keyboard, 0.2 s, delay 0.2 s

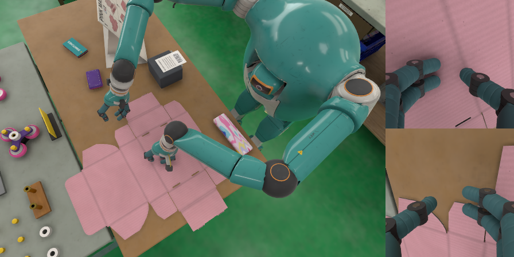R -266 818 413, -35 91 -23, 76 41 50, 30, tips 0 -24 146, 12 23 147, -12 23 147. L -87 854 259, -31 95 -5, -94 -31 -14, 22, tips 0 21 145, 12 -19 146, -12 -19 146. Base. Camera 1678, 5 91 41, 100 -5 0

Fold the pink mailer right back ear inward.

R> a1 x1 L> z4 index 0 -1 0 middle 0 -1 0
